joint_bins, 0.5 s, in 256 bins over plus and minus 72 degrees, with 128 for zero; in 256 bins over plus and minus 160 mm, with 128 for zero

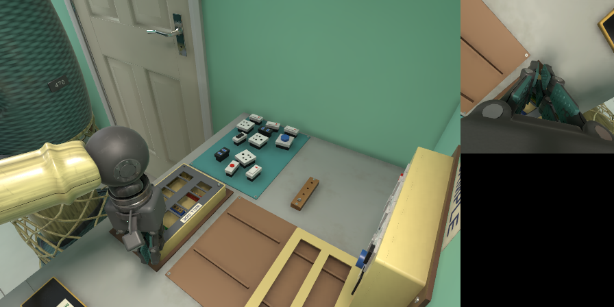R joints 95 59 80 117 -92 -84 131, 654 -271 839, 1 -2 -100, -96 -30 0, 8. Torso joints 562. Camera 924 -485 1321, -31 70 -64, 93 37 -4

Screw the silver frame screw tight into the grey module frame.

128 129 128 129 128 127 159 0 127
